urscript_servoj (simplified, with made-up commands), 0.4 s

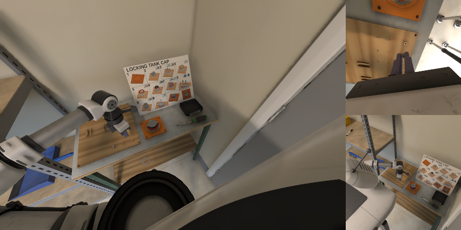R joints -74 99 90 127 83 84 12, 617 65 883, 0 0 -100, -91 -42 0, 8. Torso joints 601. Base. Camera 240 -31 1389, 59 -27 -76, -41 -91 0
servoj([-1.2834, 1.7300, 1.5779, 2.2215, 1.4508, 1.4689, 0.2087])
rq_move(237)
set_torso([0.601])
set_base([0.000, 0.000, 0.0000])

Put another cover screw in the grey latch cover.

servoj([-1.0150, 1.7404, 1.5739, 2.1943, 1.4340, 1.4705, -0.0927])
rq_move(255)
